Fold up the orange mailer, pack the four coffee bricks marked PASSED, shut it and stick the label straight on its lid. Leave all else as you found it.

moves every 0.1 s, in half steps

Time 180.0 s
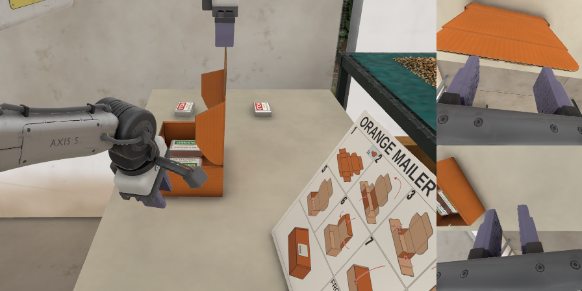C527 R475601400517590541477544413023e421531319 L504553479499600500500500400070e491516559

hold
hold
hold
hold
L496518498
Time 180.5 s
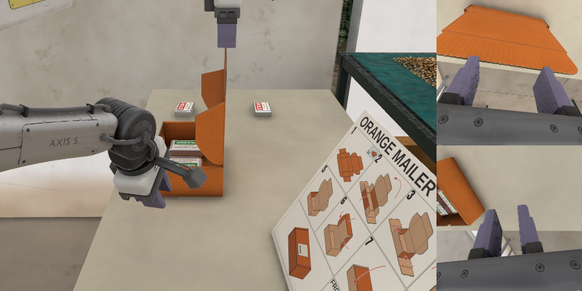C527 R474601400517590541477544413023e421531319 L505553479500600500499500400070e491516559

L489534499
L482534499
L474522500
L444522500
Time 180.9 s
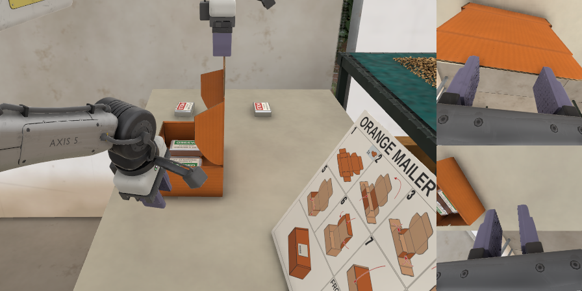C527 R475601400517590541477544413023e421531319 L502558479500600500499500400070e490519560

L414534500
L422550500
L453564501
L477584500
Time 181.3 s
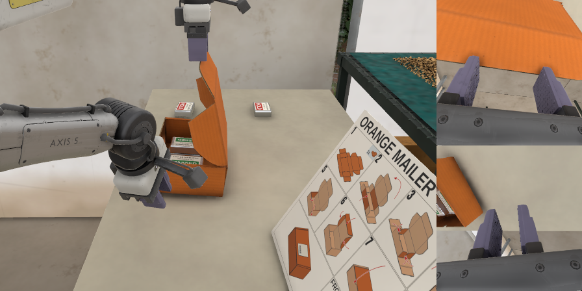C527 R475602400517590541477544413023e421531319 L489562479501600500500500400070e489523560

L489588499
L497580500
L503576500
L508568501e489524499
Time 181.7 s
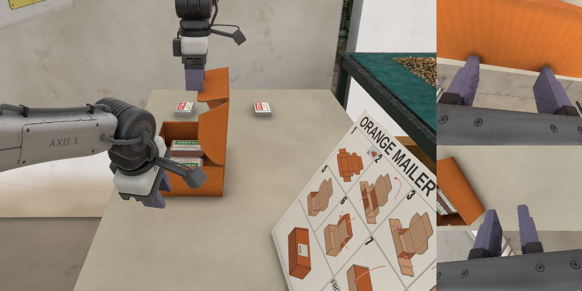C527 R474601400517590541477544413023e421531319 L487579479500600500499500400070e485532561

L514558502
L511534501
L500506500
L484468499
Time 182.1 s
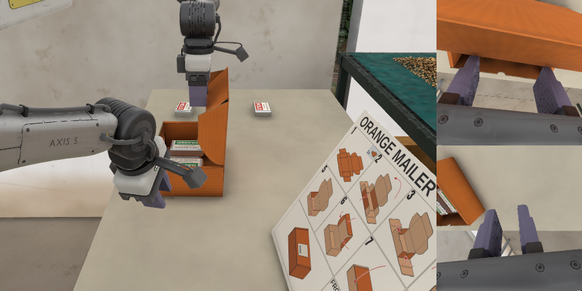C527 R474601400517590541477544413023e421531319 L489587479500600500499500400070e484535561

L474446500
L480458500
L490482500
hold
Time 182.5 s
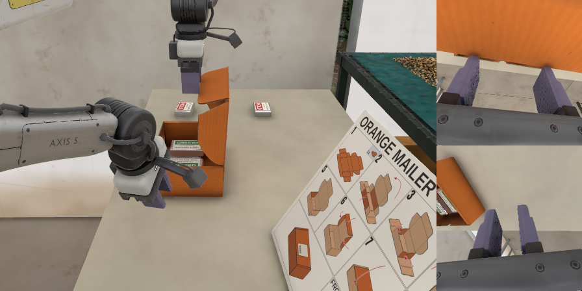C527 R474601400517590541477544413023e421531319 L485579479500600500499500400070e485532561

hold
hold
R515490519503496500476 L478468517500500500460
R531482540506490501500 L455438540497500500460
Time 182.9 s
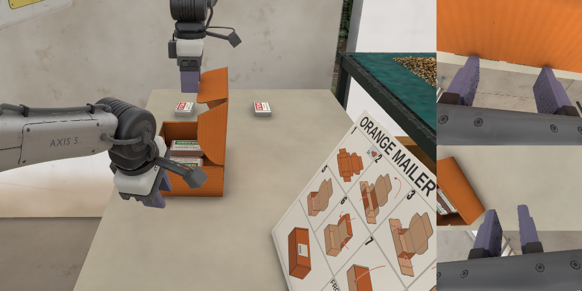C527 R475601401517590541478544413023e422531320 L483577480500600500499500400070e485531562

R540476555508488501500 L453438574489500499460
R537476555510488503500 L466460600477500500500
R535476552510488500500 L474480616468500502460
R536476550510488500500 L484490621464500502460
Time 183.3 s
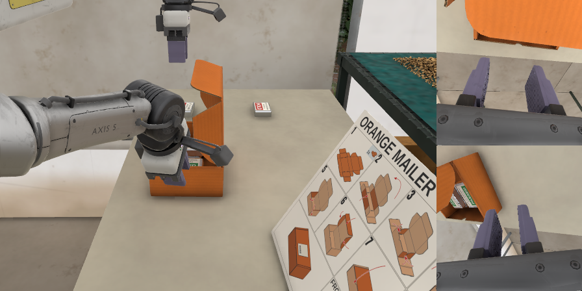C527 R483596412512587548485550414023e432534325 L476567498500599486499486401043e469524586

R536478550508490501500 L510506614461500502460
R537476548508490501500 L538520605460500501466
R537476548508488501500 L565534594459500499500
R538476549508488501500 L578542581459500499500
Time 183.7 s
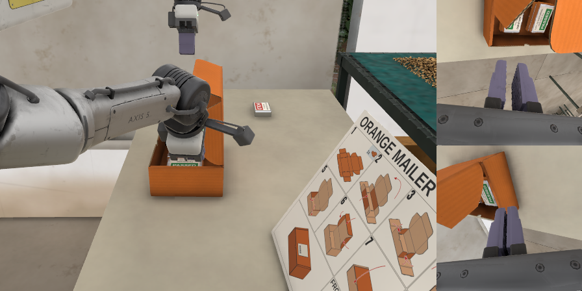C527 R490591422508584554491555417000e441536331 L482570520499591459500459409007e440511607

R538476549508488501500e548502533 L584548564462500499500
R538476549508488501500e547500535 L583550539466500498500e512516493
R537476548508490501500 L568550493479500499500e541536478
R534476544508490501500 L550546457e555542470
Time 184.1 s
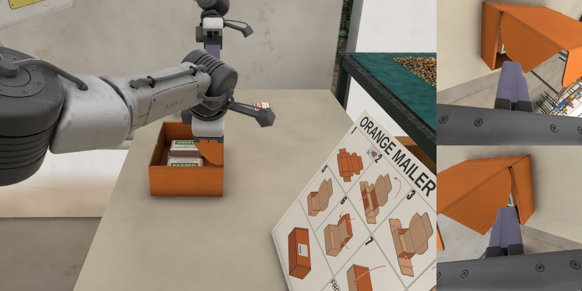C527 R498586432502580559497560420000e451537338 L498580528500579439500439421000e441513606

R522484529 L526530455
L509510478
L499500498500500500500
R498502501
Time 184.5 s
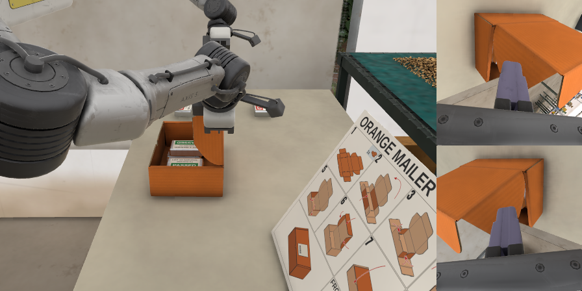C527 R501584436500579561499561421000e454537341 L501584522500579439500439421000e446518603

hold
R502500499
hold
hold
R502500499
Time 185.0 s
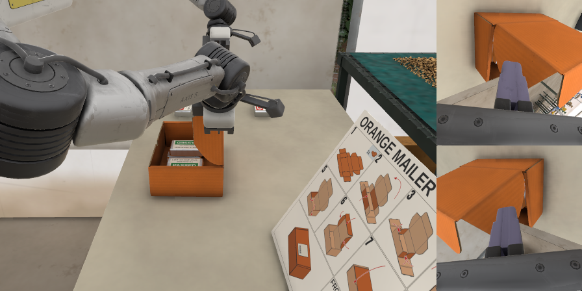C527 R501584436500579561499561421000e454537341 L501584522500579438500438421000e446518603

hold
hold
hold
R500502500 L500502500
Re498496501 Le502496499
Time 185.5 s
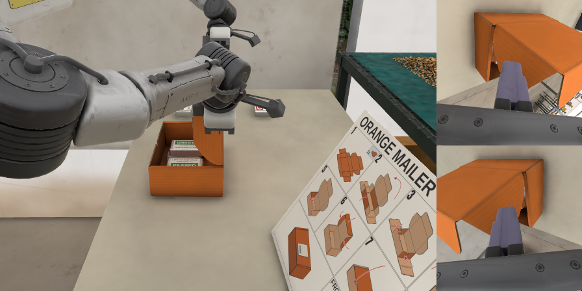C527 R501584436500579561499561421000e454537341 L501584522500579438500438421000e446518603

Re497488502 L500502500e505488496
Re496482505 Le505482494
Re495482506 Le505482494
Re495482506 Le505482494
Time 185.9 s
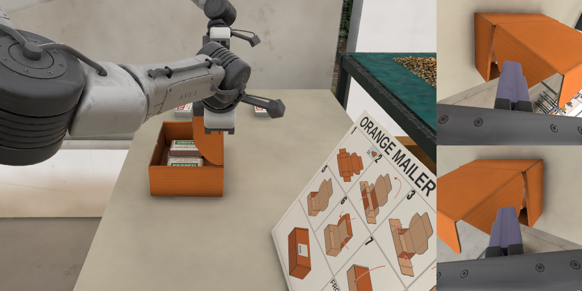C527 R501584436500579561499561421000e453534342 L501584522500579438500438421000e447515602

R500500500 L500500500
Re498490501 Le502490499
hold
hold
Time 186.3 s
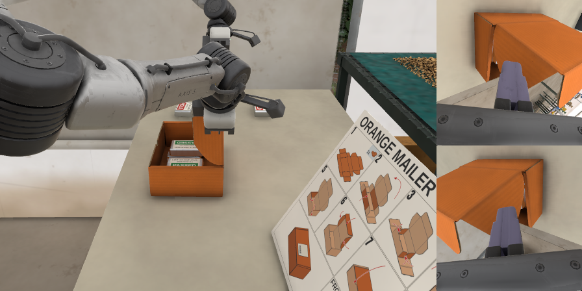C527 R501584436500579561499561421000e453532343 L501584523500579438500438421000e448512602

hold
hold
hold
R488498501502500499500 L491500502
R479500506 L483502498
